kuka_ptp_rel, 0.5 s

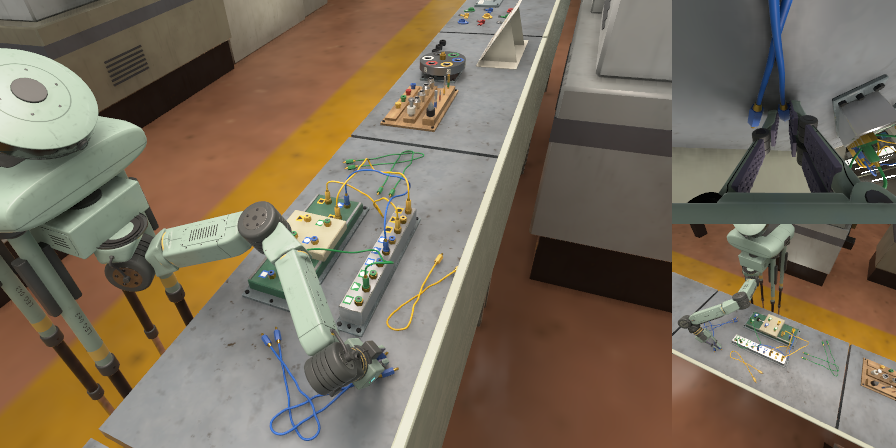R joints -26 108 106 77 101 106 77, 841 50 25, 8 66 -75, -86 42 28, 13. Torso joints 594. Base. Camera 1082 -487 893, -39 67 -63, 90 43 -9

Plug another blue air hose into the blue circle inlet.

PTP_REL {A1 -0.65, A2 2.32, A3 0.11, A4 -8.91, A5 0.68, A6 -1.70, A7 10.36}
GRIP(0.3)
